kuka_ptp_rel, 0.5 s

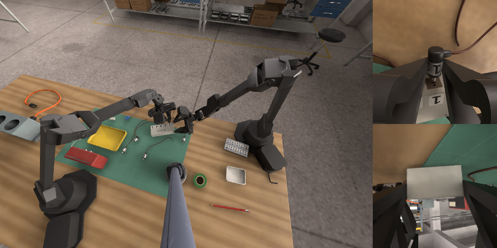R joints 58 15 134 140 30 -157, 242 -58 29, 14 82 -55, -99 17 0, 55. L joints 59 43 63 18 69 -136, 299 -38 25, -19 -23 -95, -14 -96 26, 14. Camera -97 -20 649, 47 -15 -87, -31 -95 0

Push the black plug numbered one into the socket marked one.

R: PTP_REL {A1 0.04, A2 -0.05, A3 -0.04, A4 -0.07, A5 -0.20, A6 0.13}
R: GRIP(45.5)
L: PTP_REL {A1 0.56, A2 -0.75, A3 1.67, A4 0.07, A5 -1.21, A6 0.07}
L: GRIP(3.6)
